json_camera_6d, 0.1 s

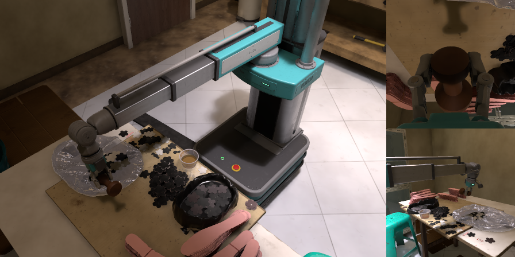R -296 175 1134, 20 82 53, 70 -50 51, 36. Camera 1026, 0 -72 -70
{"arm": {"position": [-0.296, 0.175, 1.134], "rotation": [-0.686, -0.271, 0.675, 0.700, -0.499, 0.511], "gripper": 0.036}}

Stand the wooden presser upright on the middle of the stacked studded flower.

{"arm": {"position": [-0.296, 0.156, 1.116], "rotation": [-0.687, -0.275, 0.672, 0.700, -0.499, 0.512], "gripper": 0.028}}
